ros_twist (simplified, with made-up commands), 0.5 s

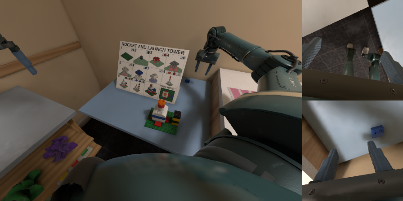R 445 -614 920, 3 -5 -100, 90 44 0, 54. L 559 208 1086, 0 1 -100, 0 -100 -1, 110. Base. Head -30 46. Camera 99 -40 1255, 60 -35 -72, -50 -87 0

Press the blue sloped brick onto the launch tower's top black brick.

right_twist: {linear: {x: 0.120, y: 0.013, z: -0.111}, angular: {x: -0.01, y: 0.00, z: 0.05}}
right_gripper: {position: 0.054}
left_twist: {linear: {x: 0.000, y: 0.000, z: 0.000}, angular: {x: 0.00, y: 0.00, z: 0.00}}
left_gripper: {position: 0.110}
cmd_vel: {linear: {x: 0.000, y: 0.000}, angular: {z: 0.000}}
head: {pan: 0.00, tilt: 0.00}
